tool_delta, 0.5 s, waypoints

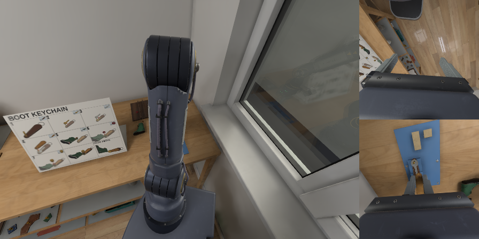R -31 613 437, 0 100 1, -98 0 -21, 18. L -457 248 -193, 0 100 0, -22 0 -98, 110. Base. Head -77 51. Camera 700, 0 77 63, 100 0 0

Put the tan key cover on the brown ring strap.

R526489523501501492495 L500500500500500500500 B500500500 E500500
